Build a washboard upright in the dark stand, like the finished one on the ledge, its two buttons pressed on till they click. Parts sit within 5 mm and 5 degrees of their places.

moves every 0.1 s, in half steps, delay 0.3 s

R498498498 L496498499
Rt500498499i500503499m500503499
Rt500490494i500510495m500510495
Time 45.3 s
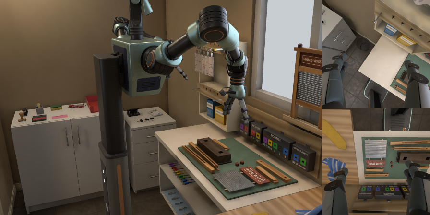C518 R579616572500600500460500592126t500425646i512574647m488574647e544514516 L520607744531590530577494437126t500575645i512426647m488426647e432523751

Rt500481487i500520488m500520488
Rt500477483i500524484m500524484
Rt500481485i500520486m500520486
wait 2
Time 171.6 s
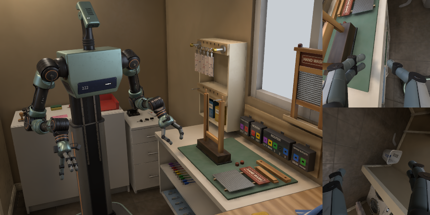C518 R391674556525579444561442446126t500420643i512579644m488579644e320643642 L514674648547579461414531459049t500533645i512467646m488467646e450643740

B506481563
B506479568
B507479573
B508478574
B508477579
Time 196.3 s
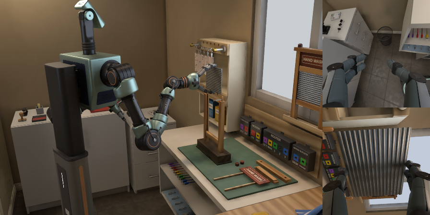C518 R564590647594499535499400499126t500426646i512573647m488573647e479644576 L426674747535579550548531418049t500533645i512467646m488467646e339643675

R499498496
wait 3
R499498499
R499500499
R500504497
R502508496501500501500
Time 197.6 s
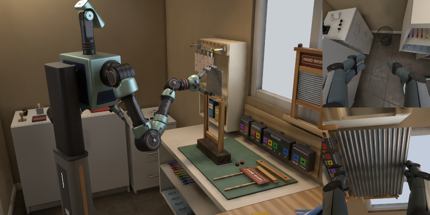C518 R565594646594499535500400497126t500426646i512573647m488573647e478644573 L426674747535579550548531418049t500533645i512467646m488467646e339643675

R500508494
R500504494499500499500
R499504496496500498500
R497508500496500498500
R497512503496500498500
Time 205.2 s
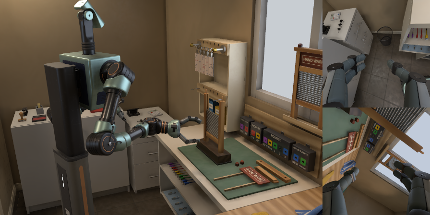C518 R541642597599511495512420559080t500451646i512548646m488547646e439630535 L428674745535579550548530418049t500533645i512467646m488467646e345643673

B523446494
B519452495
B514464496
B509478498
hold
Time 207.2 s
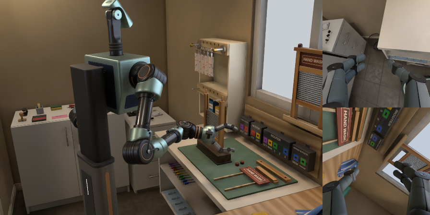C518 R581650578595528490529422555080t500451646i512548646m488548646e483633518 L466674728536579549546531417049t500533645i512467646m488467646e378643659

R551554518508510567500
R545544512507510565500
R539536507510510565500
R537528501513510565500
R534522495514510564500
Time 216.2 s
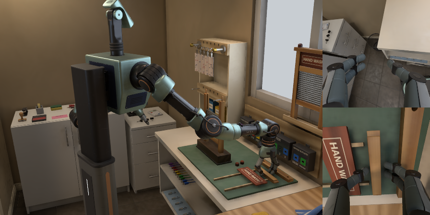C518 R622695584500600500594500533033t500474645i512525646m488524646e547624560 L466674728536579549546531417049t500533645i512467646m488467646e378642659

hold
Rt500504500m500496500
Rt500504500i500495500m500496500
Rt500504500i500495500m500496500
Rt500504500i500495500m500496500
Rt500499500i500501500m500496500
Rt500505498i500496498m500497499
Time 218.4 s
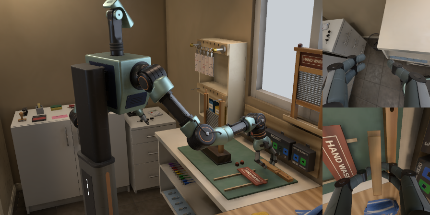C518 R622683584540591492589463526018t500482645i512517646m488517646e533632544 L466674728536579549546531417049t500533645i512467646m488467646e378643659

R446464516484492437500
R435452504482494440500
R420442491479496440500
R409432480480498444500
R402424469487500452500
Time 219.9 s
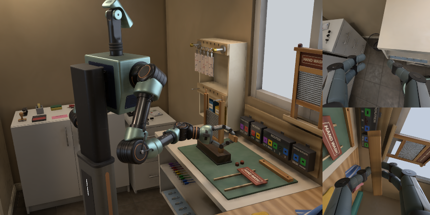C518 R575643577599512493514404526018t500482645i512517646m488517646e467631520 L466674728536579549546531417049t500533645i512467646m488467646e378643659

hold
hold
R500500497
hold
R501500499
hold
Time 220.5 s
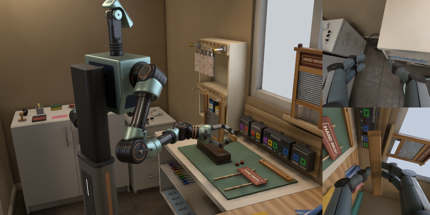C518 R575643577599512492513404526018t500482645i512517646m488517646e467631520 L466674728536579549546531417049t500533645i512467646m488467646e378643659

hold
hold
B496502507
B489506521
R496498498501500499500 B479512539
B472516554
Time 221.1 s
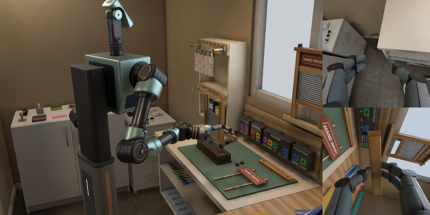C518 R575643577599512493514404526018t500482645i512517646m488517646e468631520 L466674728536579549546531417049t500533645i512467646m488467646e377643659

B466518564
B463519569
B464518567
B468516561
B474513549
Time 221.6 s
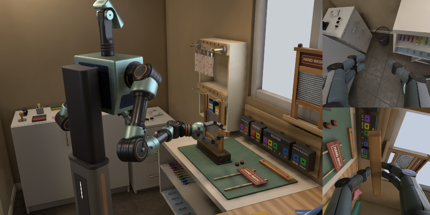C518 R563643598599511510508404527018t500482645i512517646m488517646e467630523 L429674728527579555560531426049t500533645i512467646m488467646e351642642

B483509532
B492505516
hold
hold
hold
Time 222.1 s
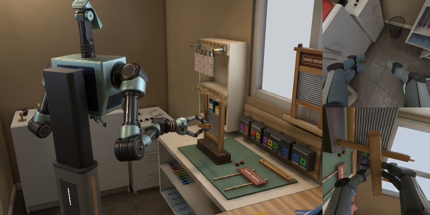C518 R546643616596511527503404528018t500482645i512517646m488517646e465631525 L391673720517579559572531438049t500533645i512467646m488467646e333642625

R500498500
hold
hold
hold
hold
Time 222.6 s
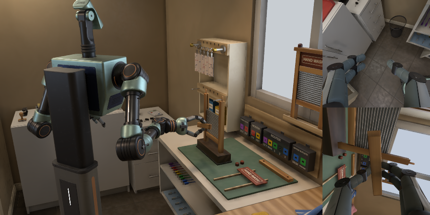C518 R547644617596512527504404529018t500482645i512517646m488517646e466631526 L392674720517579559572531438049t500533645i512467646m488467646e333643625

E498500
E484500
E460500
E437500
E432500
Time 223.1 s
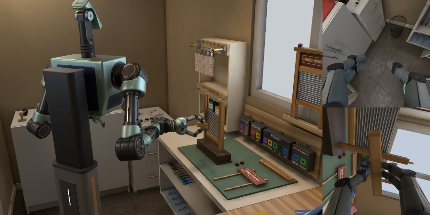C518 R547643616596512527504404528018t500482645i512517646m488517646e466631526 L392674720517579559572531438049t500533645i512467646m488467646e333643625

E449500
hold
hold
Rm500480491
hold
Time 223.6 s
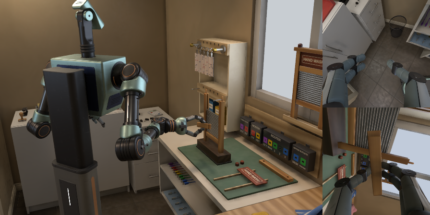C518 R547643616596512527504404528018t500482645i512517646m488517646e466631526 L392674720517579559572531438049t500533645i512467646m488467646e333643625

hold
hold
R507492515503498503500
R517482535507496505500
R527450556511496498500
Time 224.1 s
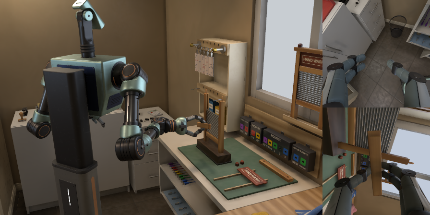C518 R547643616596512527504404528018t500482645i512517646m488517646e466631526 L392674720517579559572531438049t500533645i512467646m488467646e333643625

R532418565515496490500
R531388560519500479500
R525374544521508469500
R522366534524512469500
R522368534525510473500
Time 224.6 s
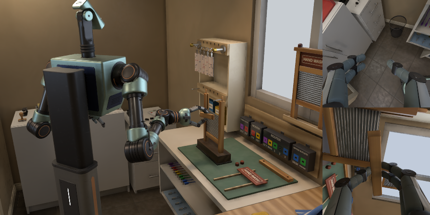C518 R554628630595503530497402518018t500482645i512517646m488517646e475638537 L392674720517579559572531438049t500533645i512467646m488467646e333643625

R533408548520498496500
R542452564514484517500
R534488558507480523500
R520508538501484520500
R506516516499490511500
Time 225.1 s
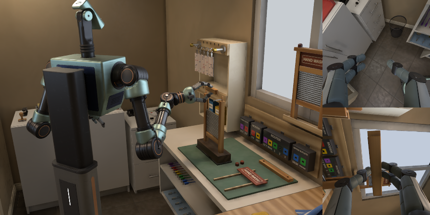C518 R562601642595488527487401500018t500482645i512517646m488517646e488645558 L392674720517579559572531438049t500533645i512467646m488467646e333643625

R497512503
R496508498
hold
R500502500
R499500498
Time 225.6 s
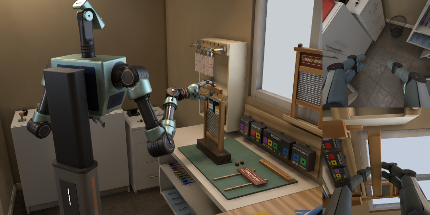C518 R564604648594496535497400498018t500482645i512517646m488517646e494643559 L392674720517579559572531438049t500533645i512467646m488467646e333643625

hold
hold
hold
hold
hold
R497496497
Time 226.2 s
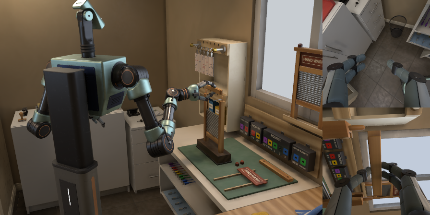C518 R564604648594496535497400499018t500482645i512517646m488517646e494643559 L392674720517579559572531438049t500533645i512467646m488467646e333643625

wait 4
R497500497
R496502495
R498506494
R497516497501500502500
R499526498504500502500
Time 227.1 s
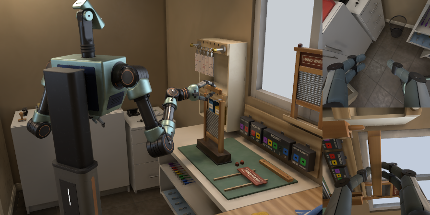C518 R564604647594496535497400499018t500482645i512517646m488517646e494643558 L392674720517579559572531438049t500533645i512467646m488467646e333643625

R497528500506500500500
R497522497504500502500
R499514496
R500508494
R502506493499500498500
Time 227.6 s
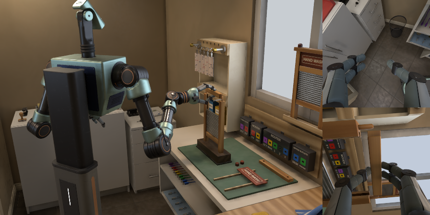C518 R564610647594496535497400496018t500482645i512517646m488517646e489644557 L392674720517579559572531438049t500533645i512467646m488467646e333643625

R500506494496500498500
R499510496495500497500
R497512500495500497500
R496514501
R497510503
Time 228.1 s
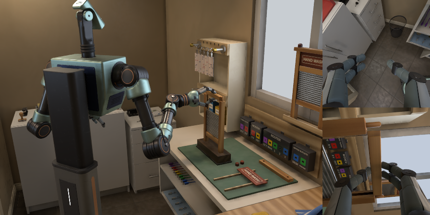C518 R564613646594497535497400497018t500482645i512517646m488517646e489643555 L392674720517579559572531438049t500533645i512467646m488467646e333643625

R498506501
hold
hold
hold
R497522497
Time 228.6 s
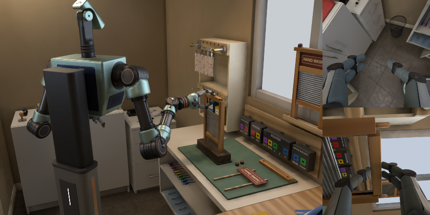C518 R564616647594496535496400499018t500482645i512517646m488517646e487644555 L392674720517579559572531438049t500533645i512467646m488467646e333643625

R497548497
R499556498
R499548498
R499534498
R499522498
R499508498
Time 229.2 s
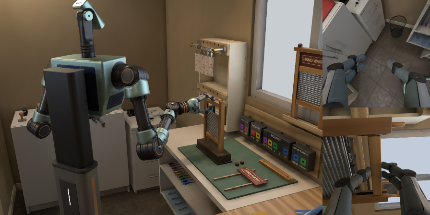C518 R564625647594496535496400499018t500482645i512517646m488517646e481645554 L392674720517579559572531438049t500533645i512467646m488467646e333643625

hold
hold
Rt500519492i500485495m500485494
Rt500506498i500495499m500495499
Rt500499500i500501500m500501500
Rt500498500i500502500m500502500
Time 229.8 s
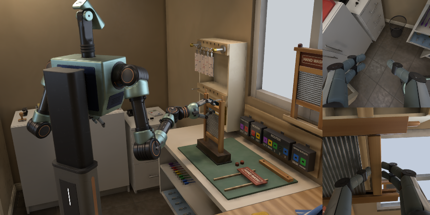C518 R564629647594496535496400499018t500482645i512517646m488517646e480645554 L392674720517579559572531438049t500533645i512467646m488467646e333643625

Rt500497500i500503500m500503500
hold
hold
hold
Rt500500499
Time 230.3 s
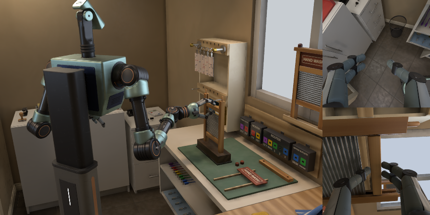C518 R564629647594496535496400499024t500478645i512520647m488520646e480645554 L392674720517579559572531438049t500533645i512467646m488467646e333643625

R497500497t500501499
R493502495
R490506495
R490508495
R492512497
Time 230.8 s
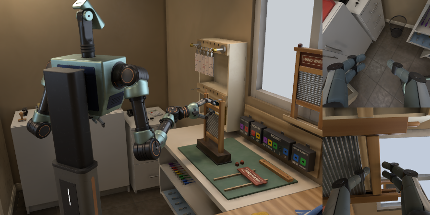C518 R563629647594496535496400499026t500477645i512521647m488521646e479645554 L392674720517579559572531438049t500533645i512467646m488467646e333643625

R492516497
R488514495
R480510489
R462506480500500503500
R447506469500496506500t500496501i500505500m500505500
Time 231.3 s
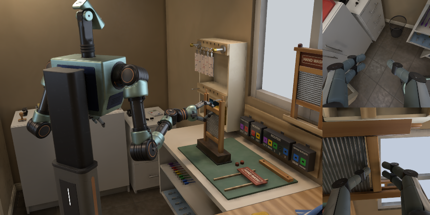C518 R561633646594496535496400499026t500478644i512521647m488521646e475646553 L392674720517579559572531438049t500533645i512467646m488467646e333643625

R457520453497488515500t500487501i500514500m500514500
R476536442492482525500t500479501i500522500m500521500
R491554447483480536500t500481500m500519500
R496564461476480539500
R495574467467482542500
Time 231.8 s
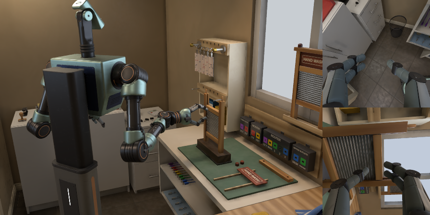C518 R551638637591507542507400502047t500467645i512532647m488532647e472639538 L392674720517579559572531438049t500533645i512467646m488467646e333643625

R493584461457486542500t500498500
R497590450449490542500
R505588438440496538500i500501500
R520582428435500535500
R537570420435506532500
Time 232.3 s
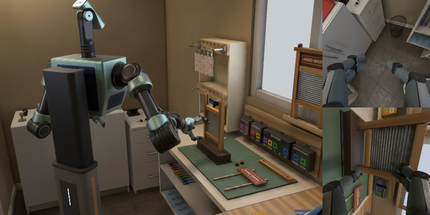C518 R550659626574551544538415535071t500455645i512543647m488544647e507614523 L392674720517579559572531438049t500533645i512467646m488467646e333643625

R556556415437510531500
R575542412439516534500
R586528416448520537500
R593516427463526545500
R595510442478528548500
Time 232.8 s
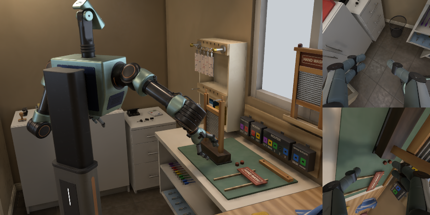C518 R562677604554584501561460569071t500455645i512543647m488544647e528597531 L392674720517579559572531438049t500533645i512467646m488467646e333643625

R585506461499528548500
R577508470515528545500
R579502469527530535500
R590494457534534524500
R586488450530534511500
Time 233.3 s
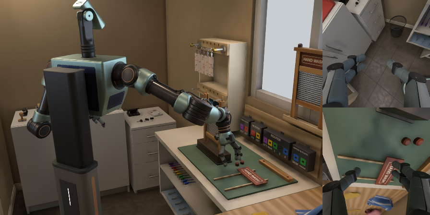C518 R584681590513597481583500555071t500455645i512544647m488544647e533599540 L392674720517579559572531438049t500533645i512467646m488467646e333643625

R567490453520526501500
R538500467507514496500
R515510484502506496500
R502514493
R499510498
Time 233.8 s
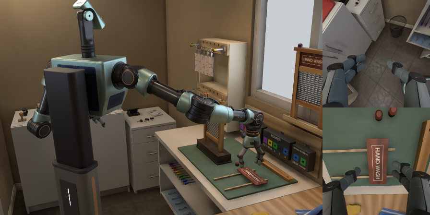C518 R603681581500600501594500534071t500455645i512544647m488544647e536598544 L392674720517579559572531438049t500533645i512467646m488467646e333643625

R497506500
hold
hold
hold
hold
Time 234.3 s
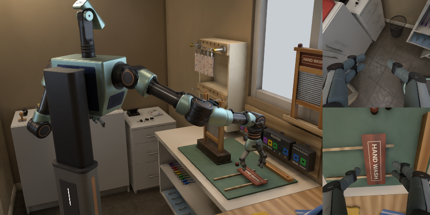C518 R603684580501600500594499533071t500455645i512544647m488544647e535601546 L392674720517579559572531438049t500533645i512467646m488467646e333643625

hold
R497496500
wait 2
R496502498
R496508498
R496520501
R496526501
R497530500
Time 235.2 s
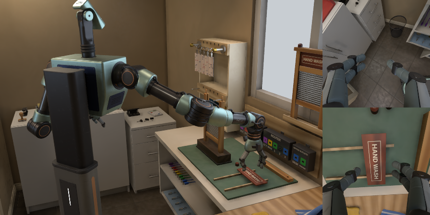C518 R603684580501600500594499533071t500455645i512544647m488544647e535602546 L392674720517579559572531438049t500533645i512467646m488467646e333643625

R499530498
R497526500
R497520500
R496512498
R499504498
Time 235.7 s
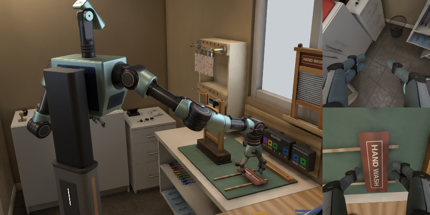C518 R603692580501600501594499533071t500455645i512544647m488544647e533608550 L392674720517579559572531438049t500533645i512467646m488467646e333643625

hold
hold
hold
R496498498
Rt500504500i500496500m500496500
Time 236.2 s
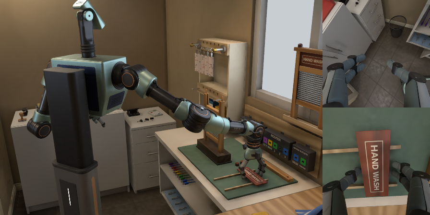C518 R603694580501600500594499533071t500455645i512544647m488544647e533610552 L392674720517579559572531438049t500533645i512467646m488467646e333643625

Rt500505500i500495500m500495500
Rt500505500m500495500
Rt500505500i500495500m500495500
Rt500505500i500495500m500495500
Rt500500501i500495500m500495500
Rt500505499i500496499
Rt500517497i500489498m500489498
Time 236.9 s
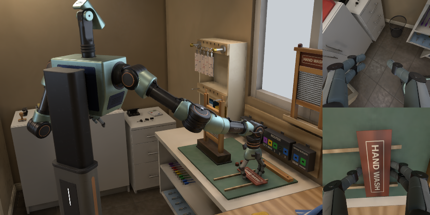C518 R603695580501600500594499533061t500461645i512538647m488538647e533610551 L392674720517579559572531438049t500533645i512467646m488467646e333643625

Rt500528493i500482496m500482496
Rt500529492i500480496m500480496
Rt500530492i500477495m500478495
R497490500t500529492
R497482500m500477495
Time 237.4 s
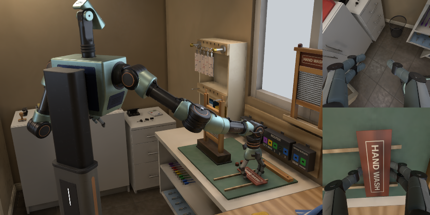C518 R603695580501600500594499533057t500463645i512537647m488537646e533610551 L392674720517579559572531438049t500533645i512467646m488467646e333643625

R497468500
R497454500
R502444509502498499500
R508440522505496496500
R520434541509490489500
R527430559513486484500
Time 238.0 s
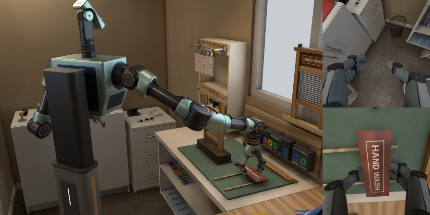C518 R603688580501600500594499533057t500463645i512537647m488537646e534604547 L392674720517579559572531438049t500533645i512467646m488467646e333643625

R532424580513482478500
R535418596515480474500
R531416603515480471500
R525414605515480469500
R518414606511482467500
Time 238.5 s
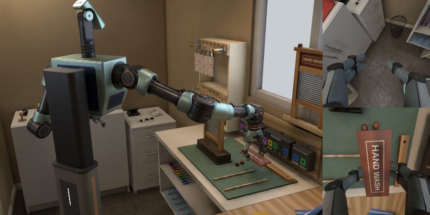C518 R610670595513599510589484543057t500463645i512537647m488537646e537597547 L392674720517579559572531438049t500533645i512467646m488467646e333643625

R511414604510484465500
R504410605510488462500
R495410605510492460500
R485406602512498458500
R479404598513500457500
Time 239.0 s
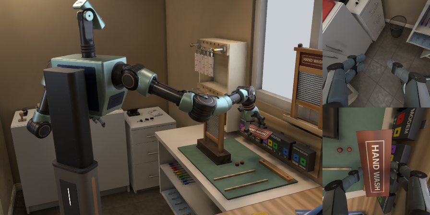C518 R617649623538589524572455553057t500463645i512537647m488537646e539600553 L392674720517579559572531438049t500533645i512467646m488467646e333643625

R468402591515504456500
R456400583519508452500
R439400571525512452500
R422402557528514452500
R404410535532514454500
